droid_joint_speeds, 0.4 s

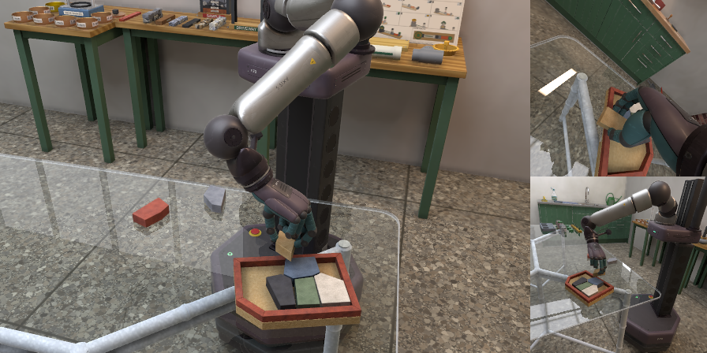R joints -55 80 -58 77 -80 -87 44, 502 301 79, 0 0 -100, -38 92 0, 30, tips 15 21 124, 24 67 126, 6 67 125, -10 43 56, -22 42 51. Torso joints 717. Base. Camera 1150 682 659, -71 -48 -51, -57 82 2

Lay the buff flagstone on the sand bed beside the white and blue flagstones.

[-0.03, 0.10, 0.06, -0.50, -0.14, -0.08, 0.05, 0.83, 0.000, 0.000, 0.000, 0.000, 0.000, 0.000, 0.000, 0.000, 0.000, 0.000, 0.000, 0.000, 0.000, 0.000, 0.000, 0.000, 0.000, 0.000, 0.000]
